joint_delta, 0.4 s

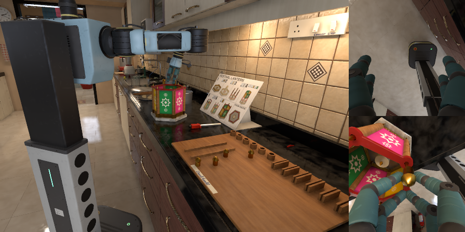R joints 94 70 -91 103 -74 86 23, 453 -284 254, -5 25 -97, -99 -17 0, 13, tips 18 -12 131, 19 17 131, -19 4 131, -19 -7 131. L joints 128 67 -106 121 112 -99 144, 378 250 360, 0 0 -100, 0 -100 0, 112, tips 19 66 131, 19 -66 131, -19 -66 131, -19 66 131. Torso joints 789. Base. Camera -600 -662 415, 90 30 -32, 32 -95 1

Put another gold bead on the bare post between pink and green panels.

R484498494500490475495487t500509496i500485494m500484492r500515492 L500499500499500500500500 B500500500
